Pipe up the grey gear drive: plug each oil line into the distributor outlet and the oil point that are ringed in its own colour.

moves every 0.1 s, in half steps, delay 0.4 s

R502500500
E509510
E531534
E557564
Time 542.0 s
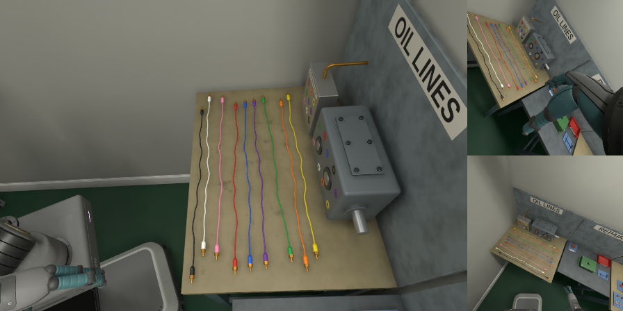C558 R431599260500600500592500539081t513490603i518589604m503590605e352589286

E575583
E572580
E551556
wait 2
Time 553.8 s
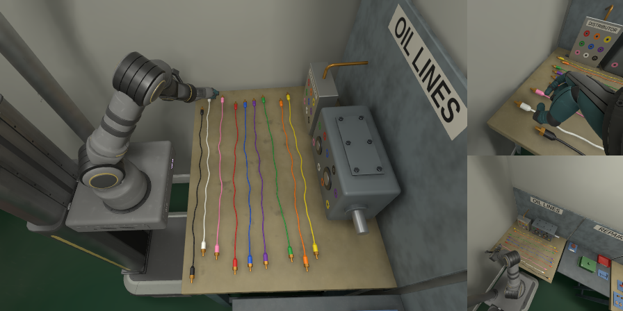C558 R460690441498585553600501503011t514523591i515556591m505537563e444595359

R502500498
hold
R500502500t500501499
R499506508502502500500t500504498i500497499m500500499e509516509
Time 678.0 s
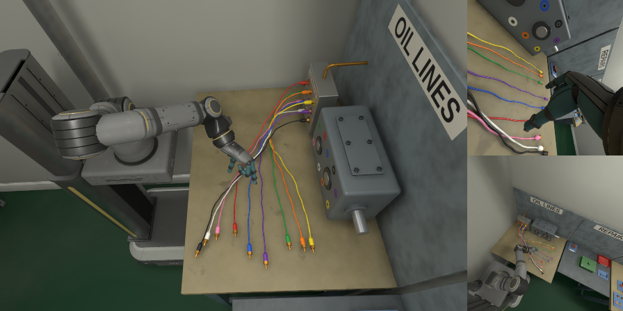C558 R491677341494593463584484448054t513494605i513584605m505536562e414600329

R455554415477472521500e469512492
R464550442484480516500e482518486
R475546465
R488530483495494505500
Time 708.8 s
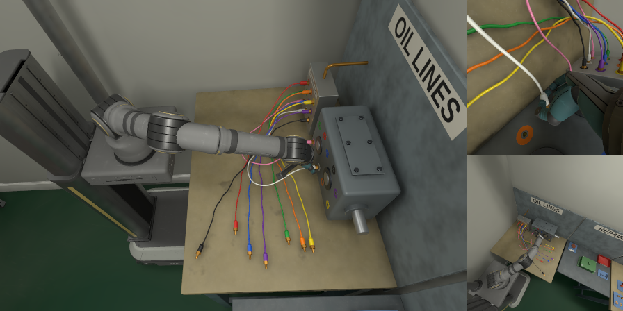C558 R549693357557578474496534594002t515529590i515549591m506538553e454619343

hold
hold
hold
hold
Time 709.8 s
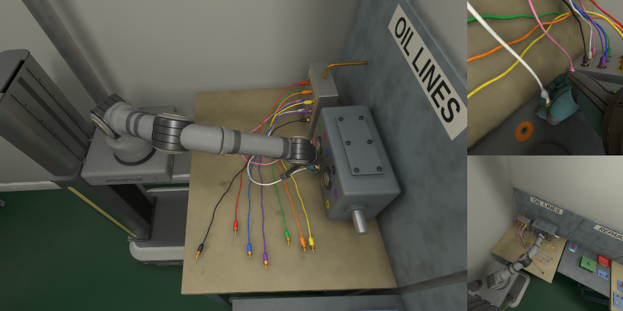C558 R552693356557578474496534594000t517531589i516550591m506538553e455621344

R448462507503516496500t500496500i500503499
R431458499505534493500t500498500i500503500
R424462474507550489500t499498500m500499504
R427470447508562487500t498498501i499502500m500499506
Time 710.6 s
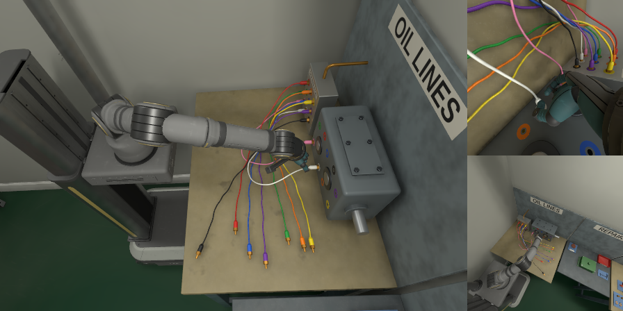C558 R542687356556577468510532594008t517525589i515555591m506538554e445608341

R474490392510572485500
R476492392510572485500m500500501
R480494392510572483500
R480498390510572483500
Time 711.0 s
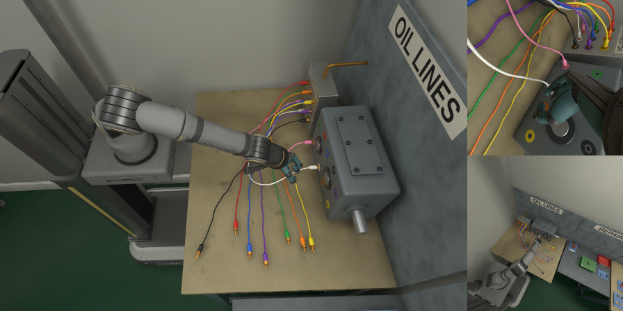C558 R533684341546574451550524583011t514523590i514556591m506537561e435597343

R480504390510572483500
R480512392508570483500
R483526401508568485500
R485538415506562487500
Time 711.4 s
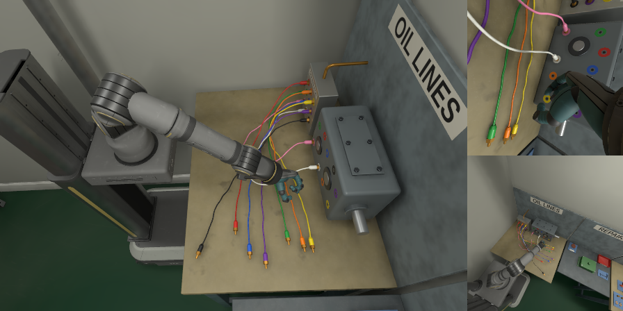C558 R529683324531574441579514560011t514523590i514556591m506537562e435594347

R490544441505548489500
R493544463503530494500e532528500
R496534482e519520493
R497520492500506498500e509512491
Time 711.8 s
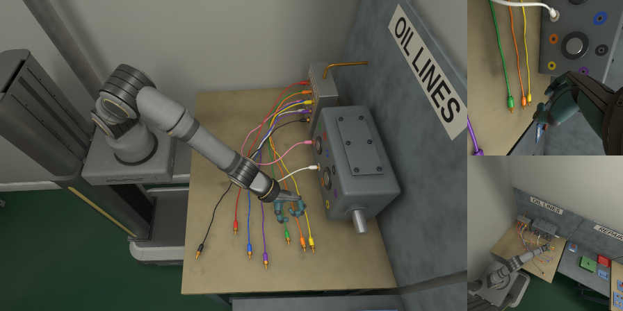C558 R526685309517575436595505531011t514523590i514556591m506537562e439595351

Re503506496
hold
hold
hold
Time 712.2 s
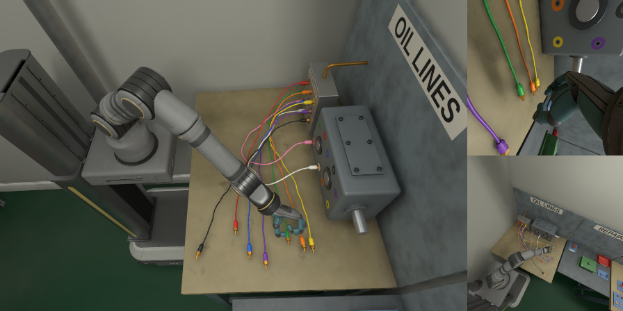C558 R524691302507577436599500511011t514523590i514556591m506537562e445599352

hold
hold
hold
hold
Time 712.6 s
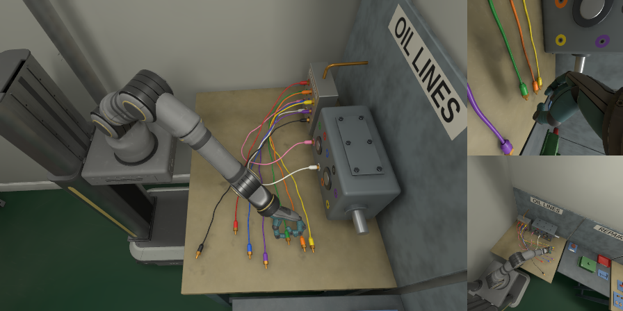C558 R524692301506576436600500510011t514523590i514556591m506537562e445599352

hold
R501508508500502500500t500501500i500499500
R500518512t501507498i501494498m500500499
R500528518500502502500t500502500i500498500m499500500
R500534516500502502500t501507498i501493498m500500498
R502534512t500498501i500502501m500500501
R501532510502502500500
R501528504
R500526502
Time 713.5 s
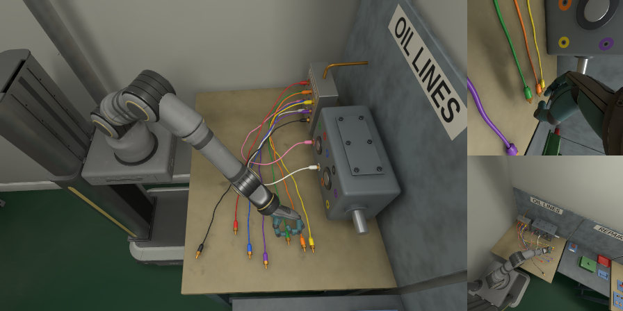C558 R524696304505576436600500509005t515527589i515552591m505537561e447601352

R500522500
R500520500
hold
hold
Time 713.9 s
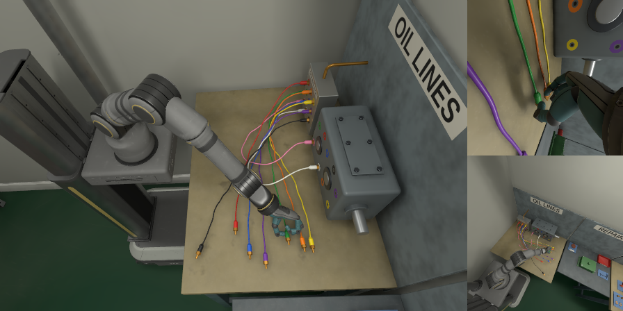C558 R524700305505577436600500508008t515525590i515555591m505537563e449603352

hold
hold
Rt500505500i500496500
hold
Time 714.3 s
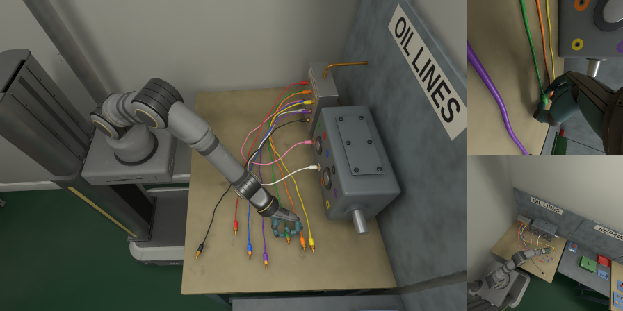C558 R524703305505577436600500508008t514525590i515555591m505537563e450605351

Ri500496500
Ri501496500
Rt500498499i500498499
Rt501502498i501495498m500500498
Rt502507496i502492496m500500497
Rt502508496i502492496
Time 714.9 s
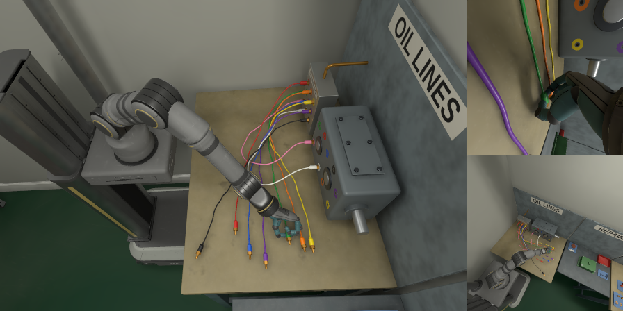C558 R524703305505577436600500508003t514528590i515552591m505537563e450605351

R500494502t501509496i501491496m500500497
R499476504498498502500i501491496
R501452510498490502500m500500497
R501426520495476505500t500506497i501494497
R503410538495460509500t500503499i500496499m500500497
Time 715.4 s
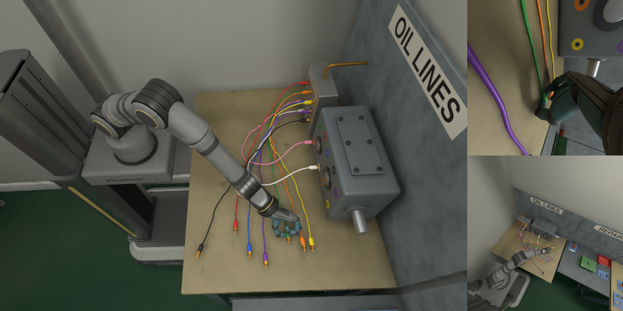C558 R524703305505577436600500508002t515529589i516550591m505537559e450605351

R506398558491448511500
R506392576492440513500m500500498
R508394592490436515500t500505498i501495498m500500498
R507398602490432515500t500506497i501494497m500501498
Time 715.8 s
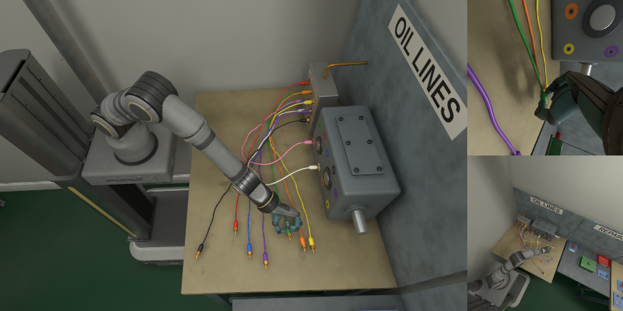C558 R524694307510576436598502517002t515529590i515550591m505537556e445599353

R509406612490432515500t501507497
R509414618490432515500t501508496i502492495
R512424623490432513500t501509496i502491495e457482498
R513436629490432513500t501510495
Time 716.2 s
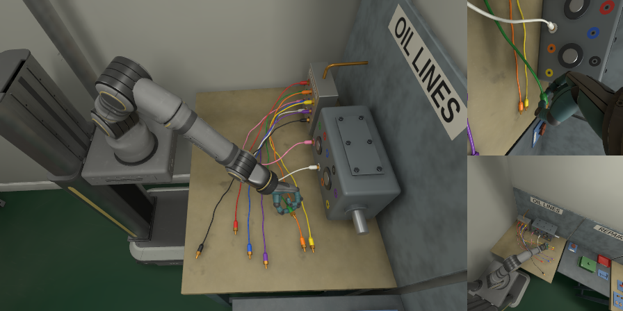C558 R526680318523574437589509544002t515528590i515550592m505537554e437592353

R514448635492432513500t501511495i501490494
R514464639492432515500
R512480642492432515500
R518496641492434515500
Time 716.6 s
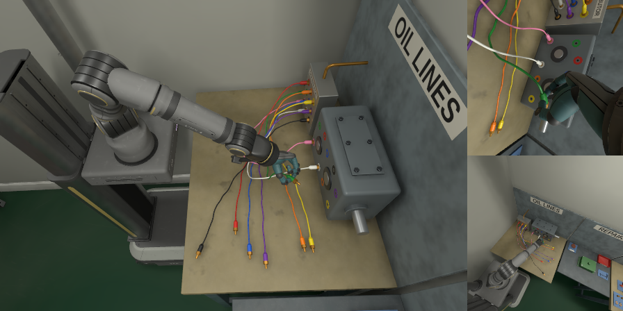C558 R527667336538573444568519571002t515529590i516550591m505538553e427587352

R528510634492436513500t501509496i502491495
R539518616492440513500t501508497i502492496
R550526590493448511500t501509496i502491495
R553530564495460509500t502510495i502490494
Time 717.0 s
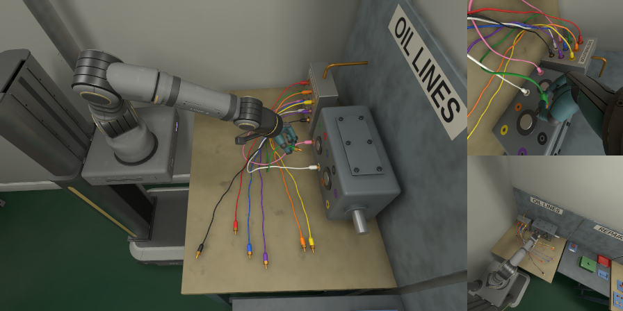C558 R530661358551574456536527589002t514529590i515550591m505538553e426586353

R549528538497474504500
R537522519
hold
Rt501509496i501491495
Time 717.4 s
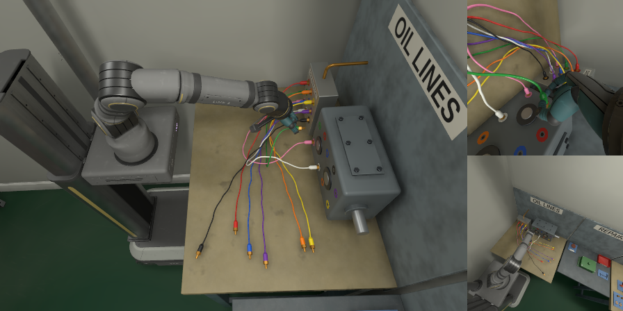C558 R536664376557576470505533594002t514529590i516550592m505538553e436592352

Rt500505498i500494497
Ri500495498
R500500500
Rt501504498
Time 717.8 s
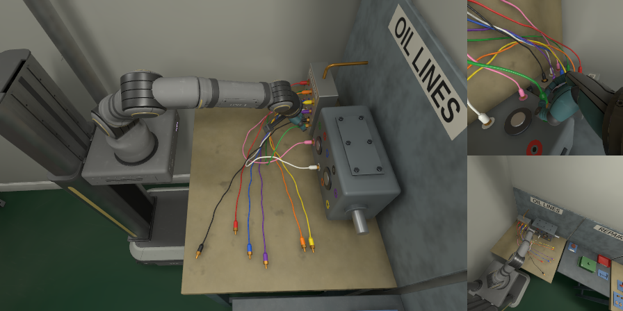C558 R542667380559577474497534594002t515529590i516550592m505538553e444598352

R504500499500500502500
R512502498501502504500
R520502497501502506500
R524502497499504506500
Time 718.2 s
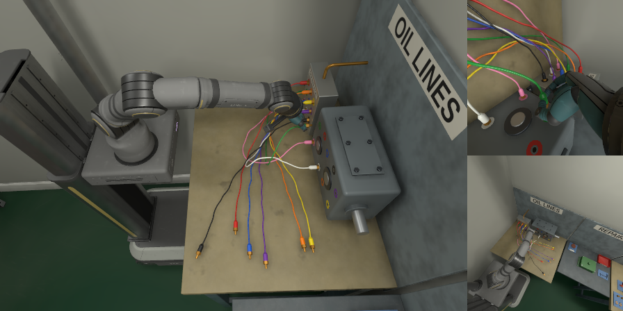C558 R542668380559577474497534594002t514529590i516550592m505538553e444598352

R524502497499502506500
R522500499
R518500500
R516498500
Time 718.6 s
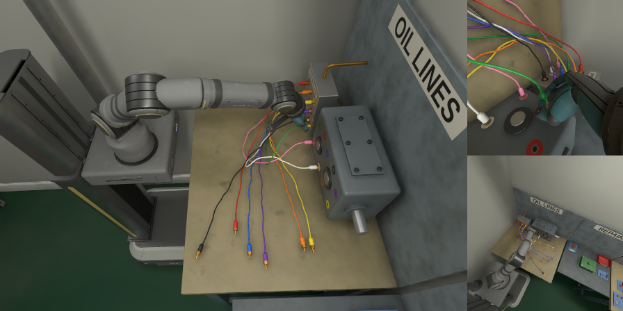C558 R543668380557578474497534594003t515528590i516550592m505538553e446600352

R514498500
R514500500
hold
hold
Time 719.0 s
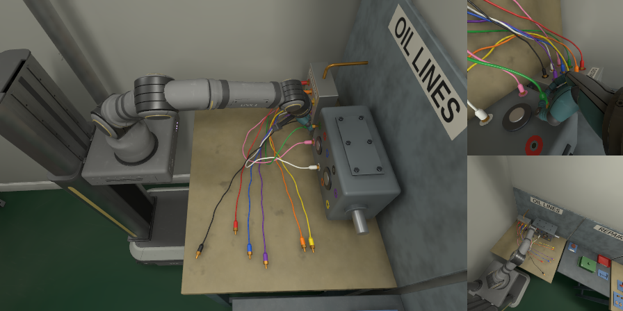C558 R547668379555579473497534594003t515528590i516550592m505538553e449602354

Rt500505498i501495497
Rt500507498i501494497
Rt500508497i501493496
Rt500509496i501492495
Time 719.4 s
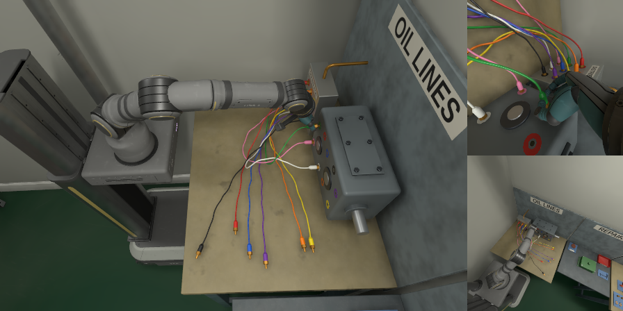C558 R548668380555579473497534594003t516528590i516549592m505538553e451604354

Rt500510496i501491495
R506498499t501515492i502486491
R510498499t502518490i504484489
R514498498t502519489i504483488
R518500498
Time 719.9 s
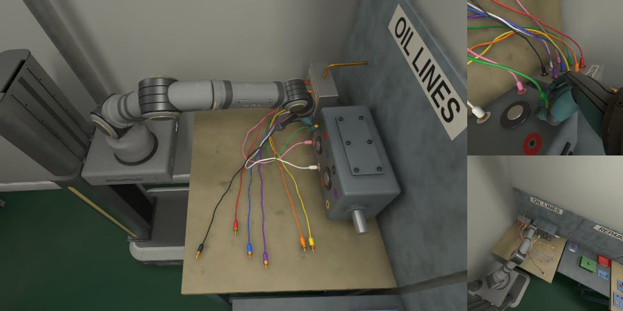C558 R549668379555579473497534594002t516528590i516549591m505538553e451604354

R520498495
R521496493
R523496493
R523496493
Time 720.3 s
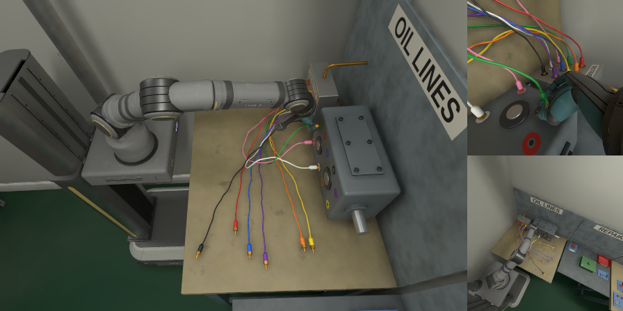C558 R549668380555579473497534594002t516529590i515549591m505538553e452605355

R521496493t499517490i504482488
hold
hold
hold
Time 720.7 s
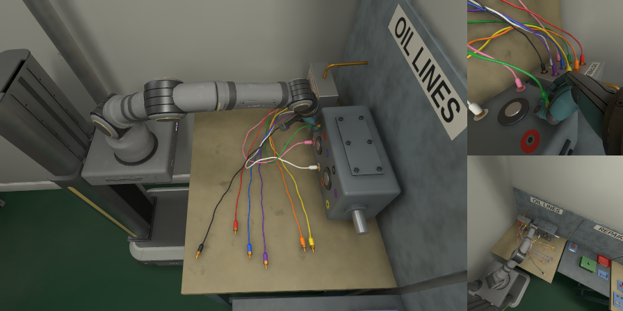C558 R551668379554579473496534594001t517530590i515550591m505538553e454607355

hold
R514498496t499509496i501490495
R508498497t500501500i500499500
R502500500t500499500i500501500
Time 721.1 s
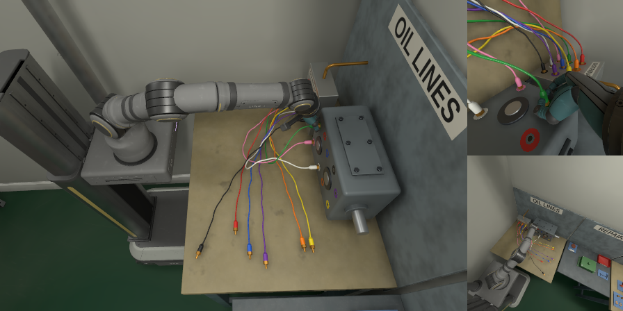C558 R552668379554579473496534594001t518530589i516550591m505538553e454608356

R496498501t500498500i500501500
R480488505t500498500i500502500
R467474508502504500500t500497500i500502500
R446462505504512497500t498491501i499509500m500499503
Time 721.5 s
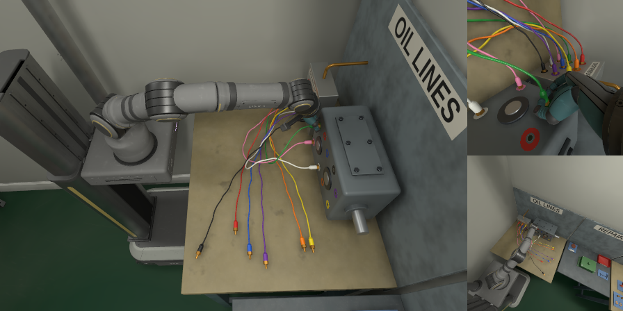C558 R552668379555579473496535594002t518530590i515551592m505538553e454608356

R429460493503526494500t496486501i498513499m500499506
R424476460505540491500t496483503i498517501m500499506
R431496420507552489500t497483508i498517508m500500505
R449516386508560487500t499484512i499517514m500500504
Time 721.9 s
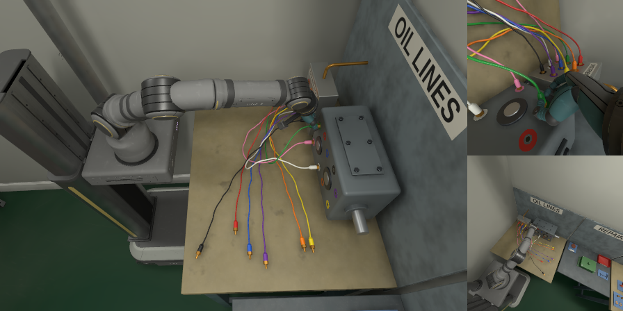C558 R548665380555579472499534594008t517525590i515555592m505537553e450603355

R462526366508564485500t500485511i500514511
R474532360508566485500t500490506
R481536355508566485500t499495502
R485536357508566485500t499498500
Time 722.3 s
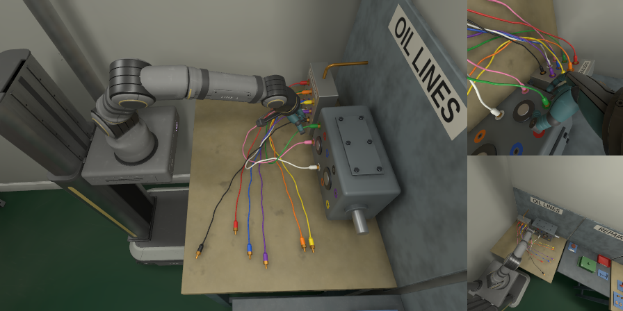C558 R538662373552577464519531593035t514507596i512574597m505536560e440593354

R489536356508566485500
R491538356508566485500
R493540358508566483500
R495544357508566483500
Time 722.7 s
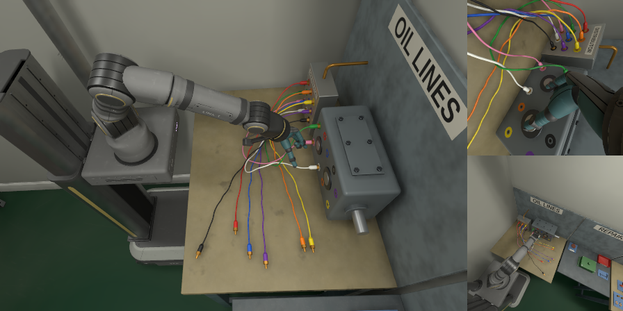C558 R534667352544575451552524582054t513494605i513585605m505536562e432589353

R498548359508566483500
R500554365508564485500
R506560374506562485500
R510564394506556487500
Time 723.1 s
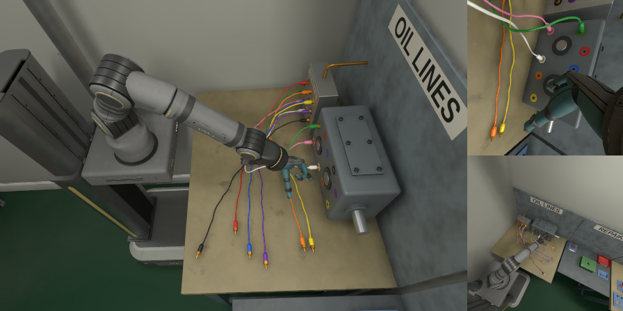C558 R532674329530575441579515560054t512494605i513585605m505536562e434590353

R515564417504548487500
R519558445503534492500
R518548469501522494500
R514532486
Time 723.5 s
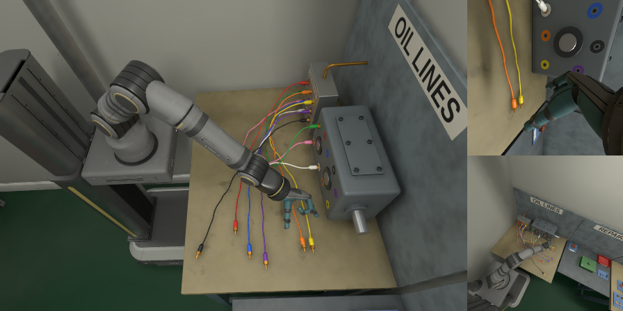C558 R532682309516576437595506530054t512494605i513585605m505536562e442595354

R507518495
hold
hold
hold
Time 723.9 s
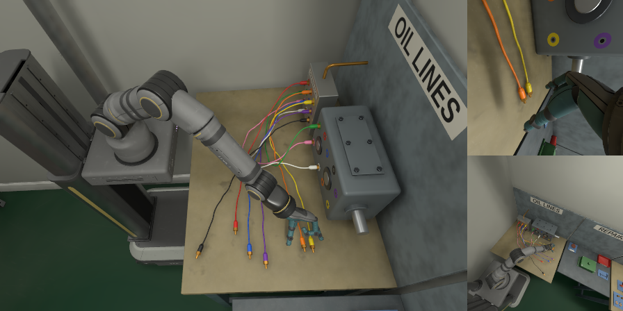C558 R534691299507577436599500511054t512494605i513585605m505536562e453605357

R490496501499500508500
R478494505498500516500
R465494507495502527500
R459498507496502533500
R463506507496504533500
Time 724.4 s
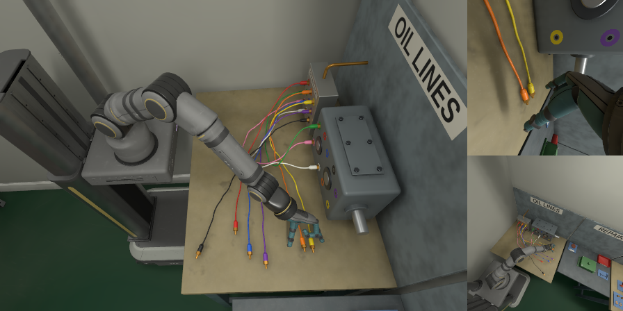C558 R535692299507577436599500511054t512494605i513585605m505536562e454606357

R474514503497504527500
R486522502
R494524501
R496524501499500504500
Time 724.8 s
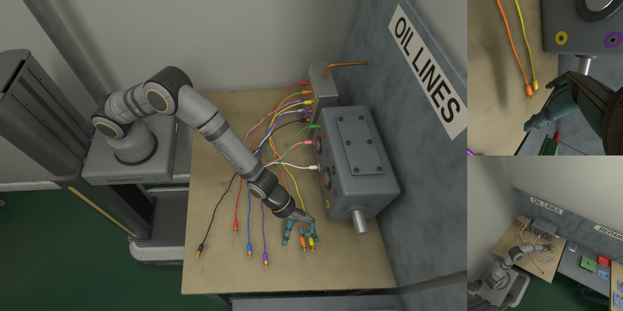C558 R530692300498576435599511510054t512494605i513585605m505536562e454605362

R496520499
R494516499
R490512499
R486508498
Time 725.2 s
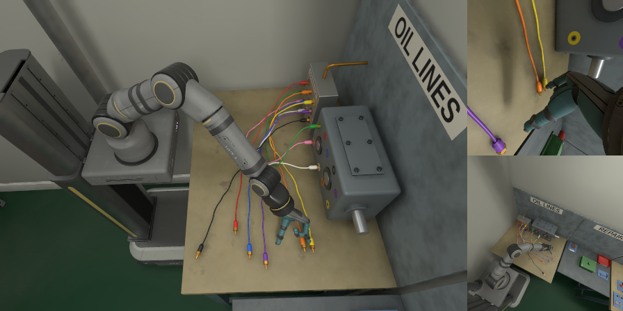C558 R527695300489575434597522509054t512494605i513585605m505536562e457607366

R482504498
R480502499
R480498499
R486490500
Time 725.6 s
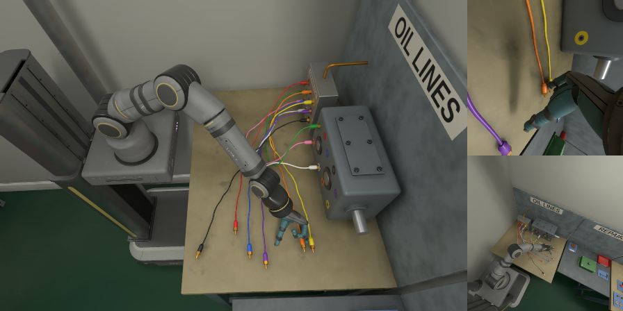C558 R526697300488574434597523509054t512494605i513585605m505536562e458608366

R494480499
R500472498
R504468499
R504474499
